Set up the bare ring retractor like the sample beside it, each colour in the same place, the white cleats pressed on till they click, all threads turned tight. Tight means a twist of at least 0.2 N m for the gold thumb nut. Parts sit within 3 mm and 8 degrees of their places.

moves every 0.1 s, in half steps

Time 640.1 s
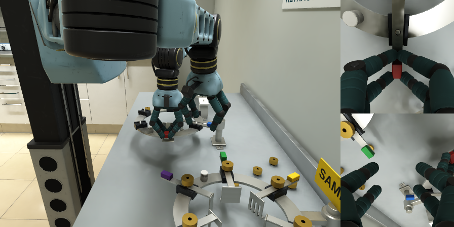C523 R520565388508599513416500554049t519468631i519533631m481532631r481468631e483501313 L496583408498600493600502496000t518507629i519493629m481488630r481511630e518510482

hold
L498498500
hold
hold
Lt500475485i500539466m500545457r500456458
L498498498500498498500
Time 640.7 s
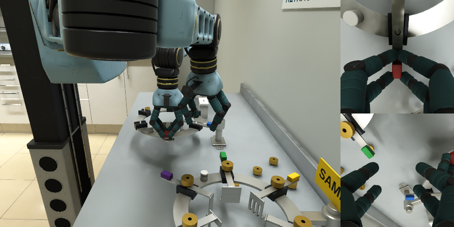C523 R520565388508599513416500554049t519468631i519533631m481532631r481468631e483501313 L496583407498600493600502496000t518507629i519493629m481488630r481511630e518509482

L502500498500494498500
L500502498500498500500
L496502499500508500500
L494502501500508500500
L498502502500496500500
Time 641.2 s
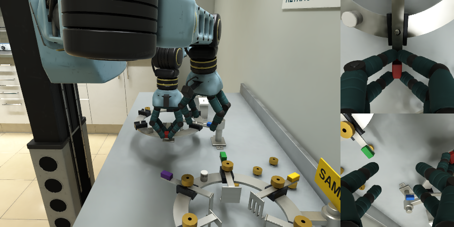C523 R520565388508599513416500554049t519468631i519533631m481532631r481468631e483501313 L496584407498600493600501494000t518507629i519493630m481488630r481511630e518509482

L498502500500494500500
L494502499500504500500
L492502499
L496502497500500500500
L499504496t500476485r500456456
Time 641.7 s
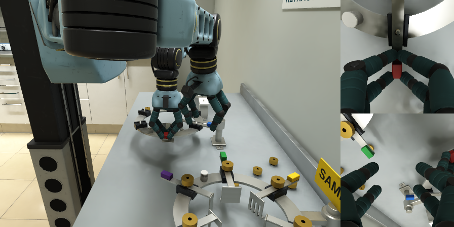C523 R520565388508599513416500554049t519468631i519533631m481532631r481468631e483501313 L495584407498600493600502495000t518507629i519493630m481488630r481511630e518510481

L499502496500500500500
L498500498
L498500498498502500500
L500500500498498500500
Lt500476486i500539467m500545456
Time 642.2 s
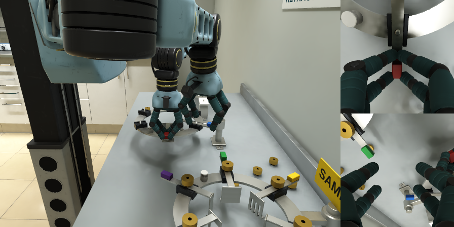C523 R520565388508599513416500554049t519468631i519533631m481532631r481468631e483501313 L496584407498600494600502495000t518507629i519493630m481488630r481511630e518510481

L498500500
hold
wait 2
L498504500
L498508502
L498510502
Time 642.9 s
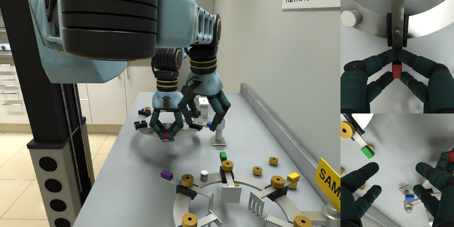C523 R520565388508599513416500554049t519468631i519533631m481532631r481468631e483501313 L496585407498600494600501496000t518507629i519493630m481488630r481511630e518510481

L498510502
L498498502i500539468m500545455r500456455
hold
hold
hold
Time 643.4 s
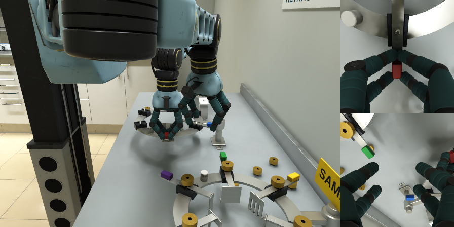C523 R520565388508599513416500554049t519468631i519533631m481532631r481468631e483501313 L496584407498600494600502496000t518507629i519493630m481488630r481511630e518510481

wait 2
R498500500 Lt500488494i500522487m500528482r500472482
R500500498 Lt500499500i500499500m500499500r500499500
Lt500502500i500498500m500498500r500502500
Lt500505500i500495500m500496500r500504500
L498494502t500509501i500490501m500494500r500507500
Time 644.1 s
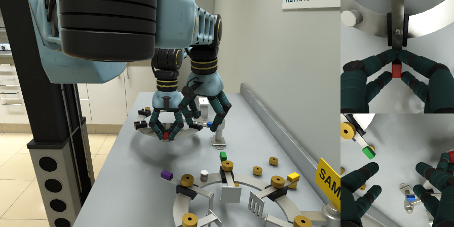C523 R520565388508599513416500554049t519468631i519533631m481532631r481468631e483501313 L496585407498600493600502496001t518508629i519492630m481485630r481514631e518510481

L497486504t500509501i500489501m500493500r500508500
L501470510t500507501i500492501m500497500r500504500
L505458523t500505501i500495501
L516460561498494500500m500500501
L528472601498486500500
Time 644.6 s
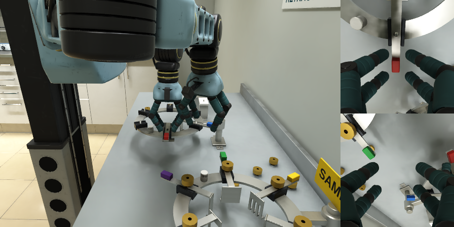C523 R520565388508599513416500554049t519468631i519533631m481532631r481468631e483501313 L497579411498600493600501496022t518519631i519481631m481480631r481520631e519507487

L538486631498476500500t500501500
L543496643498470500500r500500501
L542500645498466500500
L542502645498464500500
L540504645498462500500e416492652
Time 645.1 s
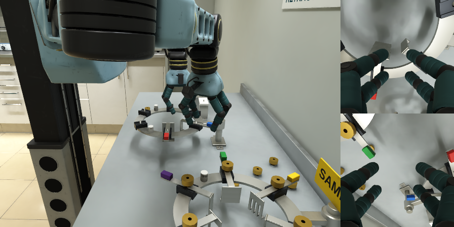C523 R521565388508599513416500554049t519468631i519533631m481532631r481468631e483502313 L506577441501599490598501518023t518520631i519480631m481479631r481520631e511504520

L542504647498460500500e400492639
L542504647498458500500
L542504647498456498500
L542504647498454498500
L542504645498454498500
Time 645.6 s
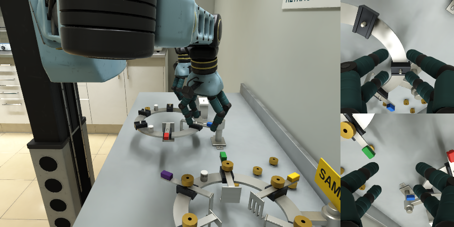C523 R520565388508599513416500554049t519468631i519533631m481532631r481468631e483501313 L516578472505599487588502548023t518520631i519480631m481479631r481520631e486504548

L542504645498452498500
L542506645499452496500
L542506647499452496500
L542504647499452496500
L542504647499452496500
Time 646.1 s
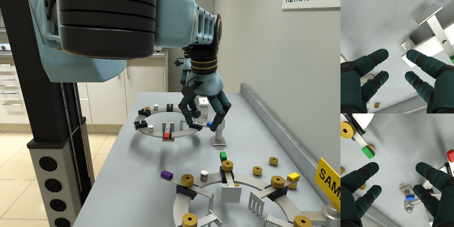C523 R520565388508599513416500554049t519468631i519533631m481532631r481468631e483501313 L525579504512599487566502575023t518520631i519480631m481479631r481520631e461507557

L542504647501452496500
L542504645501454496500e464508501
L544504646501456494500e478508499
L542504645501458494500e490506501
L542502645501458494500e504500501
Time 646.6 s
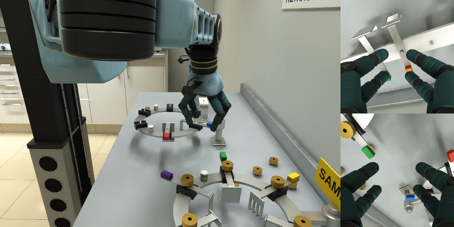C523 R520565388508599513416500554049t519468631i519533631m481532631r481468631e483502313 L535580535518598491537502593023t518520631i519480631m481479631r481520631e452508558

L542504645501460496500e518498499
L544506646501462496500
L545510642503466496500
L544516633503470496500
L536522606505476497500
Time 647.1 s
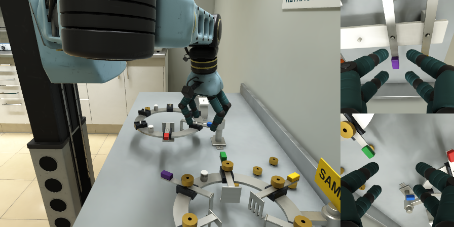C523 R520565388508599513416500554049t519468631i519533631m481532631r481468631e483502313 L545582566522597495511502599023t518520631i519480631m481480631r481520631e460507557

L528526577505484497500
L517520541
L506510517
L501502504502498498500
hold
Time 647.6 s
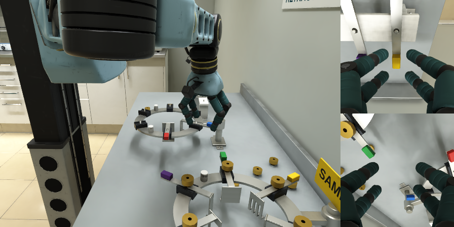C523 R520565388508599513416500554049t519468631i519533631m481532631r481468631e483502313 L549585576524597498504501600023t518520631i519480631m481480631r481520631e466508556

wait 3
R498500498
hold
hold
R498500498 L499506496
L499514494
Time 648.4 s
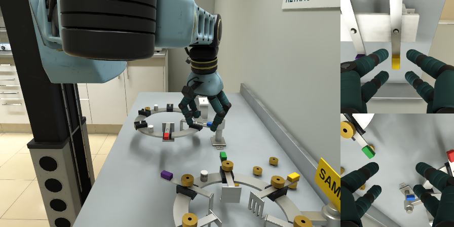C523 R521565388508599513416500554049t519468631i519533631m481532631r481468631e483502313 L549586576524597498504501600023t518520631i519480631m481480631r481520631e466508556

L501522492
L505522495502502498500
L505522497e519500497
L502518498t500495500i500505500m500506500r500494500e517498496
L500512498500500500500
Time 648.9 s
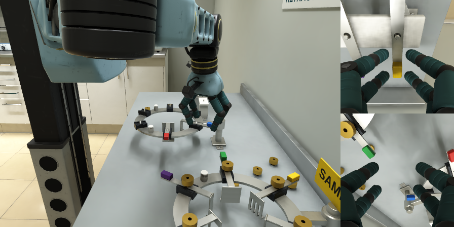C523 R521565388508599513416500554049t519468631i519533631m481532631r481468631e483501313 L550591576524597499504500600019t518518631i519482631m481482632r481518632e469508555

L500506498i500506500m500506500r500494500
Lt500495500i500506500m500506500r500494500
L498500498i500505500m500506500r500494500
Lt500498500i500501499m500501499r500499499
Lt500488494i500521489m500521489r500479489
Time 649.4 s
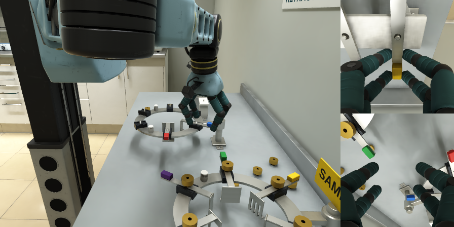C523 R521565388508599513416500554049t519468631i519533631m481532631r481468631e483501313 L550592576524597499504500600011t518513631i519486632m481486632r481513632e470508555

Lt500475485i500538474m500538473r500462473
L498494498t500468477i500546459m500547458r500453458
L498474498m500546459r500454459
L497448495500504500500t500470480r500455460
L489418478500524500500
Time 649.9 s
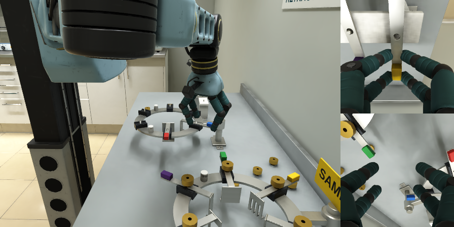C523 R521565388508599513416500554049t519468631i519533631m481532631r481468631e483501313 L550587575524597498506500600007t518511629i519488631m481488631r481511630e468508556

L480400457500552500500
L471400433500584500500
L465414416500608500500
L463434406500622500500
L463448404500628500500
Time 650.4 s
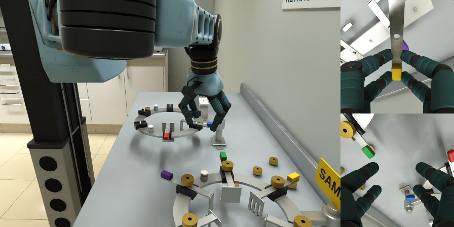C523 R521565388508599513416500554049t519468631i519533631m481532631r481468631e483501313 L544569560518597484568499573007t518511629i519488631m481488631r481511630e459506557

L463458406500630502500
L464464408500630502500
L466468410500630502500
L468472411498630502500
L470474411498630502500
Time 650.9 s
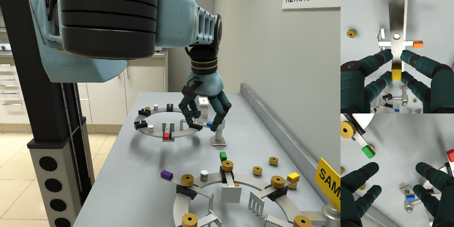C523 R521565388508599513416500554049t519468631i519533631m481532631r481468631e483501313 L536562540497597477599500485007t518511629i519488631m481488631r481511630e461505557

L472476411498630502500
L474478412500630500500
L476480412500630500500
L478484412500628500500
L480486412500628502500
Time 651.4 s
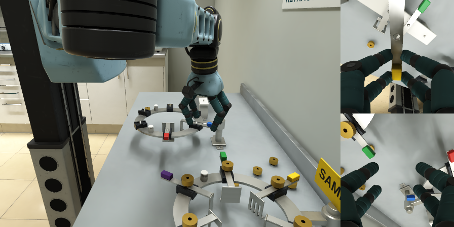C523 R521565388508599513416500554049t519468631i519533631m481532631r481468631e483501313 L531558522479597490542500409007t518511629i519488631m481488631r481511630e470504555

L482488413500626502500
L484488411500626502500e558466472
L486490409498626500500e561460468
L488492412500626500500e559464466
L490496410500626500500e560476462
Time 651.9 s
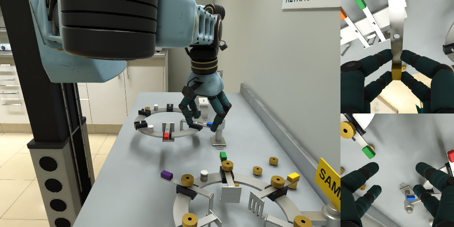C523 R521565388508599513416500554049t519468631i519533631m481532631r481468631e483501313 L529556503479597513449501414006t518511629i519488631m481488631r481511630e483498549

L493498408500626500500e560480458
L495502406498626500500e559486456
L495506406498626502500t501471481i500546459e557486451
L495514404498626502500
L497520403498626500500
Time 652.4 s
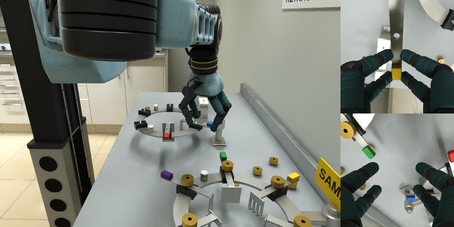C523 R521565388508599513416500554049t519468631i519533631m481532631r481468631e483502313 L529558483498597525400500493007t519511629i519488631m481488631r481511631e496495539

L497534405498628500500
L499552409498626500500
L499576423498624500500e534520462
L498594439498618500500
L497592463498594500500
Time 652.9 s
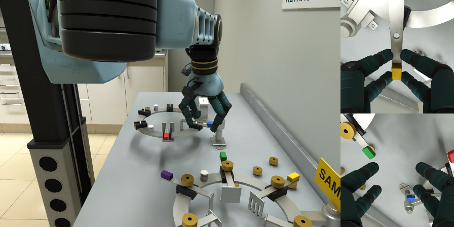C523 R521565388508599513416500554049t519468631i519533631m481532631r481468631e483502313 L530573465518597517435499576007t519511629i519488631m481488631r481511631e506498529

L496576483498566500500
L497548495498536500500
hold
L498506502
hold
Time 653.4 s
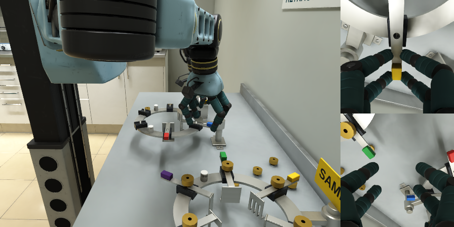C523 R521565388508599513416500554049t519468631i519533631m481532631r481468631e483502313 L529581463522597512454500589006t519511629i519488631m481488631r481511631e507502528

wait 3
L497498504
Lt499472482i500546458m500546458
hold
hold
L500500502
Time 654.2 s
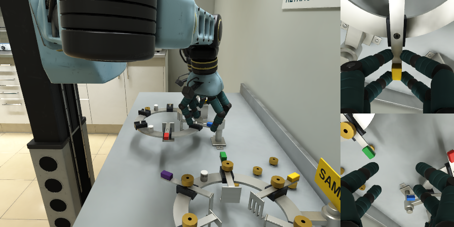C523 R521565388508599513416500554049t519468631i519533631m481532631r481468631e483502313 L529581464522597512454500589007t518511629i519488631m481488631r481511631e506502529

L502502502
L504504503
L503504505498500498500
L503504505
L505504505
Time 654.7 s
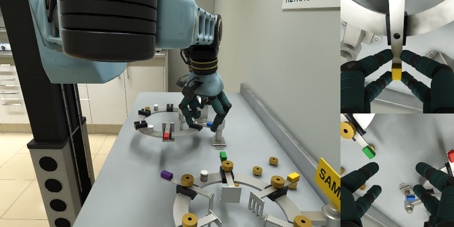C523 R521565388508599513416500554049t519468631i519533631m481532631r481468631e483502313 L530582464522597511453501589007t518511629i519488631m481488631r481511631e506503529

L505504505500500498500
L504506503
L500508502
L498510500
L498510500
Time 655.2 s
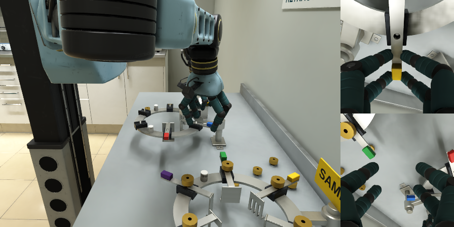C523 R521565388508599513416500554049t519468631i519533631m481532631r481468631e483502313 L531584465523597511454501589006t518511629i519488631m481488631r481511631e506504529

L498510500
L500510502
L500510502
L498510502
L498508502
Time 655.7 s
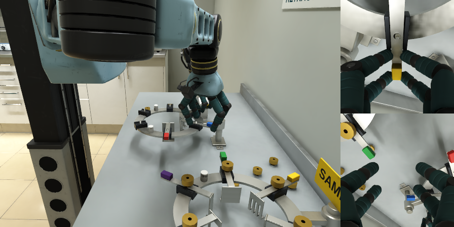C523 R521565388508599513416500554049t519468631i519533631m481532631r481468631e483502313 L531586465523597511453501589006t518511629i519488631m481488631r481511631e506505529

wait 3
L498498500500500500500
hold
hold
L498500502
L498498500500500500500
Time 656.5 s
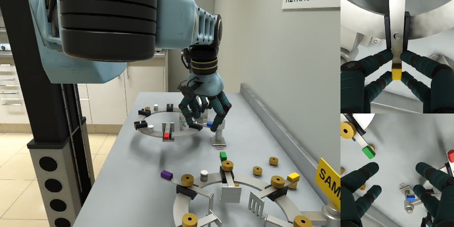C523 R521565388508599513416500554049t519468631i519533631m481532631r481468631e483502313 L531586465522597511453501588007t518511629i519488630m481488631r481511631e506505529

hold
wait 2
R498496500 Lt501473484i500544461m500545461r500457463
R498480500 L498502502500500498500t500486493i500526485m500526485r500475486
R498462500 Lt500501500i500499500m500499500r500501500
R498448500 Lt500502500i500498500m500498500r500502500
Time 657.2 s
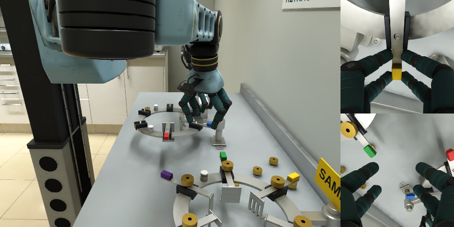C523 R521562388508599513416500554049t519468631i519533631m481532631r481468631e482501313 L531586465523597511454501589008t518512629i519487631m481487631r481512631e506505529

R498446502 Lt500504500i500496500m500496500r500504500
R498462502 L498494502
L498486500
L500472500i500498500m500497500r500503500
L500462500502500500500t500502501i500498500r500503500
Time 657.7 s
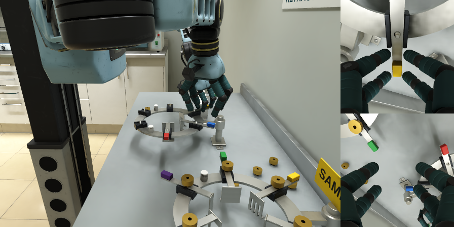C523 R521555388508599513416500554049t519468631i519533631m481532631r481468631e482499313 L531584465523597511453501589016t518516629i519483631m481483631r481516631e506504529

L498456502t500502501i500498500
L498456500t500502501
L498468502t500502501r500501500
hold
hold
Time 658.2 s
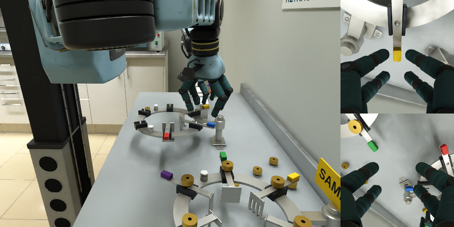C523 R521555388508599513416500554049t519468631i519533631m481532631r481468631e482499313 L531577465523597511454501589021t518519631i519481631m481481631r481519631e505501530

hold
L498500500
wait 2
R498498502
R497498504
hold
R498498502
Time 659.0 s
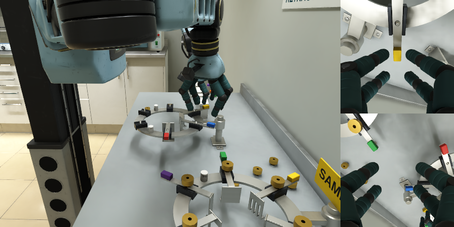C523 R521555388508599513416500554049t519468631i519533631m481532631r481468631e482499313 L531577465523597512454500589021t518519631i519481631m481481631r481519631e505501530

hold
hold
B498503500
B491511500
B482522500
B473532500
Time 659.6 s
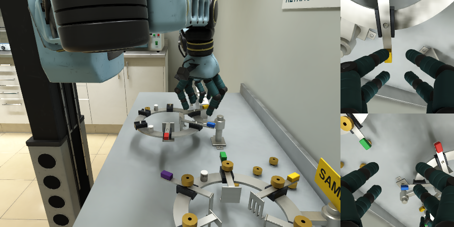C523 R516556393507599513416499554049t519468631i519533631m481532631r481468631e479499317 L527577470522597512454500589021t518519631i519481631m481481631r481519631e501501535

B466540500
B462545500
B462545499
B465542499
B471536500
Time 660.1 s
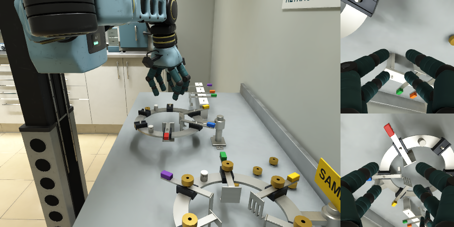C523 R496555419508599512416500554049t519468631i519533631m481532631r481468631e460499341 L507577495523597511454501589021t518519631i519481631m481481631r481519631e483501558

B478527500
B487515500
hold
hold
hold
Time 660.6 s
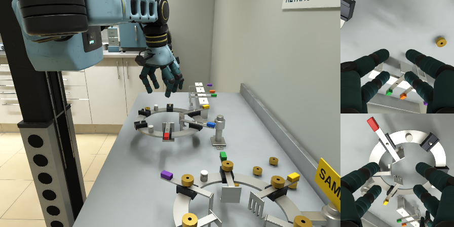C523 R492555423508599513416500554049t519468631i519533631m481532631r481468631e454499348 L503577500523597512454500589021t518519631i519481631m481481631r481519631e477501565

hold
hold
hold
hold
hold
